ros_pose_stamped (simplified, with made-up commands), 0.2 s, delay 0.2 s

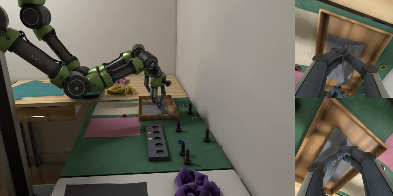R 693 43 69, 0 0 -100, -74 -67 0, 0, tips 0 -8 145, 12 3 147, -12 4 146. L 672 192 82, 0 0 -100, 98 20 0, 0, tips 0 5 146, 12 -2 147, -12 -3 147. Base. Camera 589 -1149 509, 4 94 -33, 100 -5 -2
right_pose: {position: {x: 0.6928, y: 0.0428, z: 0.0689}, orientation: {x: 0.915, y: -0.404, z: 0.000, w: 0.001}}
right_gripper: {position: 0.0000}
right_thumb: {thumb_x: 0.0000, thumb_y: -0.0081, thumb_z: 0.1453}
right_index: {index_x: 0.0115, index_y: 0.0033, index_z: 0.1466}
right_middle: {middle_x: -0.0115, middle_y: 0.0035, middle_z: 0.1458}
left_pose: {position: {x: 0.6717, y: 0.1915, z: 0.0821}, orientation: {x: 0.631, y: 0.776, z: -0.001, w: 0.002}}
left_gripper: {position: 0.0000}
left_thumb: {thumb_x: 0.0000, thumb_y: 0.0052, thumb_z: 0.1461}
left_index: {index_x: 0.0115, index_y: -0.0023, index_z: 0.1470}
left_middle: {middle_x: -0.0115, middle_y: -0.0034, middle_z: 0.1474}
base: {forward: 0.0000, left: 0.0000, turn_left: 0.000}

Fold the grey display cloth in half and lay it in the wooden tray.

right_pose: {position: {x: 0.6790, y: 0.0422, z: 0.0506}, orientation: {x: 0.915, y: -0.404, z: 0.000, w: 0.002}}
right_thumb: {thumb_x: 0.0000, thumb_y: 0.0048, thumb_z: 0.1392}
right_index: {index_x: 0.0115, index_y: -0.0075, index_z: 0.1415}
right_middle: {middle_x: -0.0115, middle_y: -0.0051, middle_z: 0.1417}
left_pose: {position: {x: 0.6543, y: 0.1923, z: 0.0575}, orientation: {x: 0.631, y: 0.776, z: 0.000, w: 0.001}}
left_thumb: {thumb_x: 0.0000, thumb_y: -0.0107, thumb_z: 0.1382}
left_index: {index_x: 0.0115, index_y: 0.0101, index_z: 0.1412}
left_middle: {middle_x: -0.0115, middle_y: 0.0091, middle_z: 0.1414}
base: {forward: 0.0000, left: 0.0001, turn_left: 0.000}
